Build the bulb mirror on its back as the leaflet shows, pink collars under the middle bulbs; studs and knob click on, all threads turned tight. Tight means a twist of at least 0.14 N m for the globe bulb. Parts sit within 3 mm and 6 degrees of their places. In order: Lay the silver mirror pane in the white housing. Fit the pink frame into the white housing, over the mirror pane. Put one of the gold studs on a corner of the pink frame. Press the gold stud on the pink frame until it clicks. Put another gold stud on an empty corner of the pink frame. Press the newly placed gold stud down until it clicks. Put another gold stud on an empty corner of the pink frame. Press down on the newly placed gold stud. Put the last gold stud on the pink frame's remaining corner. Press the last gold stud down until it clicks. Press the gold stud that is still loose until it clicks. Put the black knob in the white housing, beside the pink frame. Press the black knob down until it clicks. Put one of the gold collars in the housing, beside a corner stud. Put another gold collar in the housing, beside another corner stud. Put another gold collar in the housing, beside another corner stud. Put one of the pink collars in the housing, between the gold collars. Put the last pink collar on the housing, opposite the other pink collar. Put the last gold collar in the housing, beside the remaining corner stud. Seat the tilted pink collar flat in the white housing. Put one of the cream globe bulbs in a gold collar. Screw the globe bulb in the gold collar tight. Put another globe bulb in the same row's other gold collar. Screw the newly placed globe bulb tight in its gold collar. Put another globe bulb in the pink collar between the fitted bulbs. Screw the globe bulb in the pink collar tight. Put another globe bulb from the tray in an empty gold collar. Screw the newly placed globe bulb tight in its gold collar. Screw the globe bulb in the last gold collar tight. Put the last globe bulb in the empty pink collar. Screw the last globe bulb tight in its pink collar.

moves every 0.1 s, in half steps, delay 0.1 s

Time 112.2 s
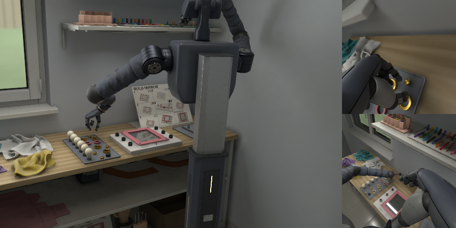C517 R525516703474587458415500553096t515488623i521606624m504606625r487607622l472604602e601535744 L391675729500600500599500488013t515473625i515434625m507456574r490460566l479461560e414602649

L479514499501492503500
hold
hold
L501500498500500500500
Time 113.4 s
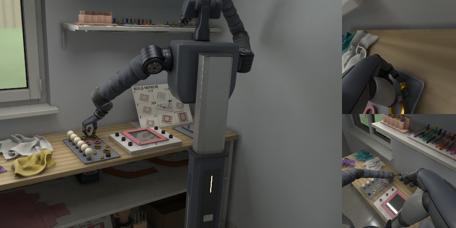C517 R525516703474587458415500553096t515488623i521606624m504606625r487607622l472604602e601535744 L386686730500600500600500495006t515468625i515437625m507457574r490460566l479461560e418607653

Lt500498499i500502499
Lt501494498i501505498m500500499r500500499l500500499
L500500500t501489497i501509497m500500497r500500497l501500497
L503482499500502500500t502488496i502510497e487486494
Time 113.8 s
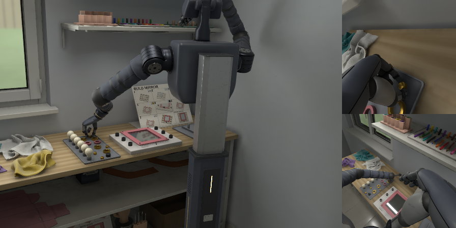C517 R525516703474587458415500553096t515488623i521606624m504606625r487607622l472604602e601535744 L386686730500600500600500495005t515467624i515438625m507456574r490460566l479461560e418607654

L509460501500506500500i502510497m500500497r500500497l501500497
L534442507500524500500i502511497m500500497r500500497l501500498
L564438511500546500500m500500497l500500498
L587460516500564500500t500490497m500500497r500500497l500500498
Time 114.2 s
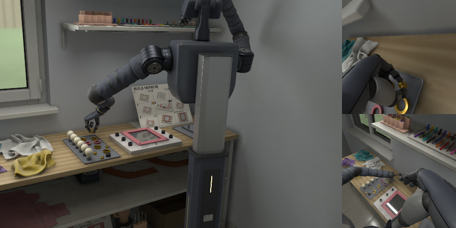C517 R524516703474587458415500553096t515488623i521606624m504606625r487607622l472604602e601535744 L392677731500600500598500482003t516466624i516438625m507456569r490460562l479461556e415603650

L602486518500576500500
L605498520500580500500m500500497r500499497l500499498
L605500520498580499500e489486491
L605502520499578497500t501490497m500500497r500499498l500499498e490484501
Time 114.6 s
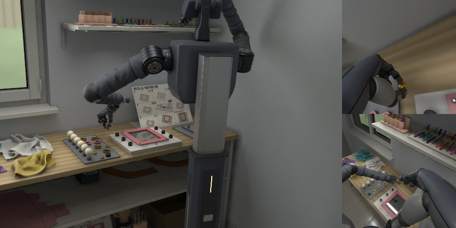C517 R525516703474587458415500553096t515488623i521606624m504606625r487607622l472604602e601535744 L414673735499600500573501432003t515466624i516438625m507456566r490460559l479460553e411600643

L599500519501574498500
L576498514501558498500
L552498511501540498500m500499499r500499499l500499499
L526500507501520498500
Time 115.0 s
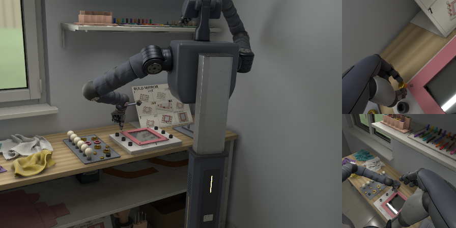C517 R525516703474587458415500553096t515488623i521606624m504606625r487607622l472604602e601535744 L432673738499600500535500406003t515466624i516438625m507456564r490459557l478459552e410598645

hold
Lt502490497r499499499
hold
hold
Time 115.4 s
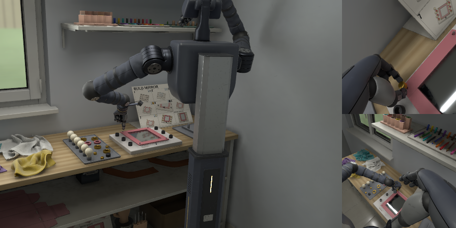C517 R525516703474587458415500553096t515488623i521606624m504606625r487607622l472604602e601535744 L435673739500600500527500404004t515466624i516438625m507455563r490458556l478458551e410598645

L496504500
L494510499
L497512498
L501510498
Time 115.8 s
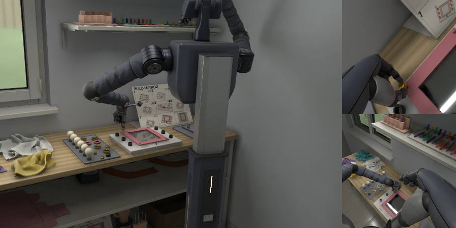C517 R525516703474587458415500553096t515488623i521606624m504606625r487607622l472604602e601535744 L434675738500600500527500404004t516466624i516438625m507455563r490458556l478458551e410598645

L499510502
L496510502
L497510501
L500510500
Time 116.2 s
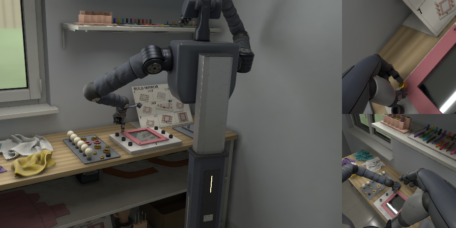C517 R525516703474587458415500553096t515488623i521606624m504606625r487607622l472604602e601535744 L434677739500600500527500404004t516466624i516438625m507455563r490458556l478458551e411599645

hold
hold
hold
L500502500t500492498i501508497r500499500
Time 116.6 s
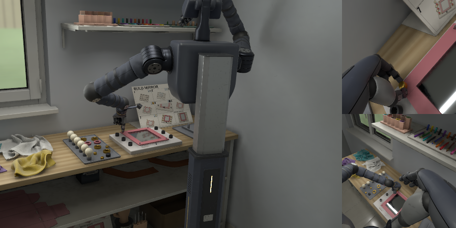C517 R525516703474587458415500553096t515488623i521606624m504606625r487607622l472604602e601535744 L434678739500600500527500404004t516466624i516439625m507455563r490458556l478458551e411599645

Lt500497499i500503499
L500502500t500501500i500499500r500501500
Lt500502500i500498500r500501500
L500494500t500503500i500497500
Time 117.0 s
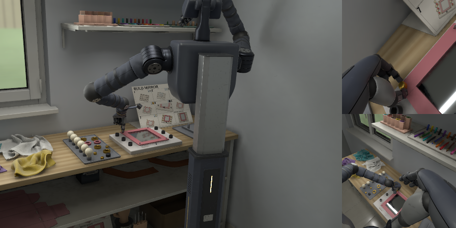C517 R525516703474587458415500553096t515488623i521606624m504606625r487607622l472604602e601535744 L434678739500600500527500404006t516467624i516438625m507455563r490458556l478458551e411600646

L500486500
L499482502t500502500m500500501r500500501l500500501
L499484502t500502500m500501505r500500503l501502503
L499490509t499502500m500502507r500501504l501503504
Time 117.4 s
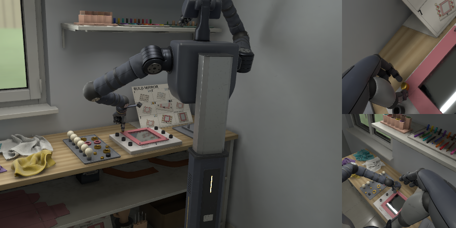C517 R525516703474587458415500553096t515488623i521606624m504606625r487607622l472604602e601535744 L434676739500600500527500404010t516470624i516435625m507455563r490458556l478458551e410599645

L497496517m500501507r500501507l501502505
L496500521i499500500m499500505r500501505l500501504
L496500518m499499503r500500504l500500503
L498504511m500500502r500500502
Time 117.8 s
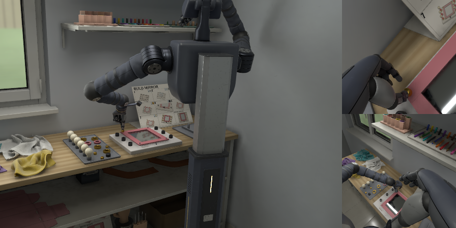C517 R525516703474587458415500553096t515488623i521606624m504606625r487607622l472604602e601535744 L433675742500600500527500404011t515472624i515435625m506457572r490460564l478461557e411599647

L499510502m500500502r500500502l501500502
L501520498
L499530497
L499538494
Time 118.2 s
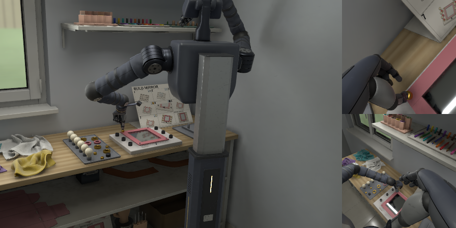C517 R525516702473587458415500553096t515488623i521606624m504606625r487607622l472604602e601535744 L433675743500600501527501404012t514473624i515434625m506457574r490460566l479461559e412599649

L497546493
L496548495
R491502511 Lt502498501
L494548494499500502500t503498502
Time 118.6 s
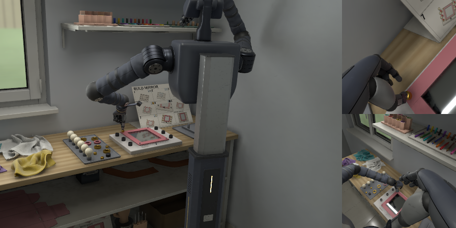C517 R526516701473587458415500553096t515488623i521606624m504606625r487607622l472604602e601535744 L433675744501600501527500404012t513473623i515434625m506457574r490460566l479461560e412600649

hold
L495548492
L495552492t504497501
L495554492
L495556492
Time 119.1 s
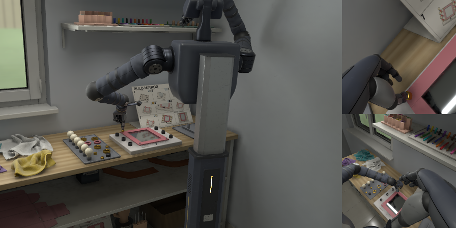C517 R526516701473587458415500553096t515488623i521606624m504606625r487607622l472604602e601535744 L433675744501600500526500404012t513473624i515434625m506457574r490460566l479461560e412600650

hold
Lt505497501
hold
L495552492t505496501
L497534493t506496500
L495514492501502503500t506498500i500499500e495496490
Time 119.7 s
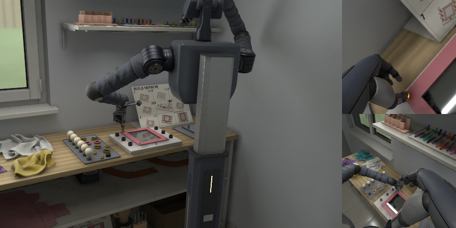C517 R526516701473587458415500553096t515488623i521606624m504606625r487607622l472604602e601535744 L433675744501600500526499404012t514472625i515434625m506457574r490460566l479461560e412599650

L489494477503520502500
L485478456504538500500
L483478443503546499500t499502500
L484488441502550501500t496503500
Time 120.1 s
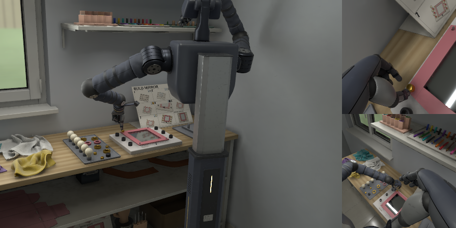C517 R524516704474587457415500553096t515488623i521606624m504606625r487607622l472604602e601535744 L431673739500600499512499401010t520470625i515434625m506457574r490460566l479461560e407593645

L483498443500550500500e474438477
L480502448499548497500e478438486
L479502454501542498500t499501500e484452488
L483500459500536500500e491472485
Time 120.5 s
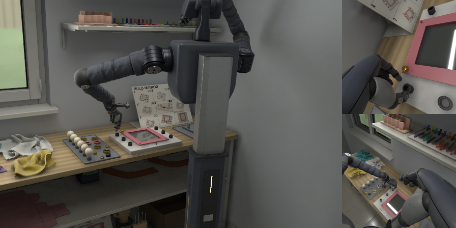C517 R525516703474587458415500553096t515488623i521606624m504606625r487607622l472604602e601534744 L427672726500600500475500403013t516473625i515434625m506457574r490460566l479461560e401580639

L486500458499536502500e496490479
L488500458500536500500e501504472
L486500454500540500500e502510466
L480502441500554500500e504514463
